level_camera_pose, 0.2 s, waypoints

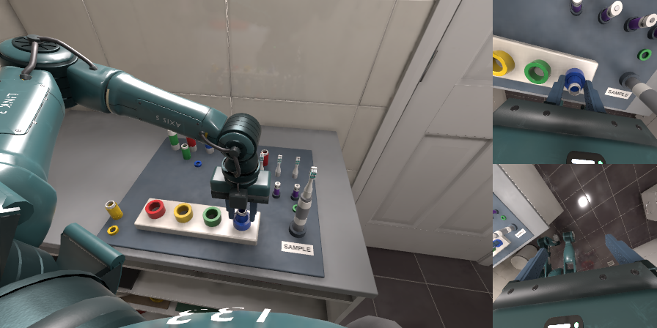R 413 147 107, 0 100 0, 88 0 -48, 110. L -10 420 299, 0 100 0, 99 0 -14, 36. Base. Head 29 42. Camera 487, 0 67 74, 100 0 0
R603537277500600500588500452110 L498605325500600500599500486036 B500500500 E500500

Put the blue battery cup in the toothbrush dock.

E499500
